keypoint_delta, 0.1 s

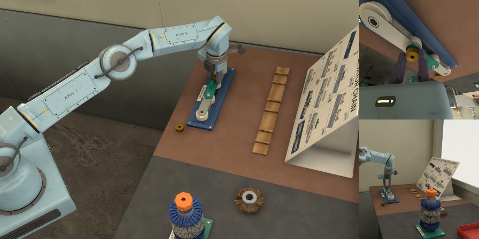R 30 990 1040, 0 100 0, 61 0 -79, 26. Base. Camera 1056, -8 75 66, 99 10 0

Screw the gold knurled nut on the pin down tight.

R494501497525500484475500518
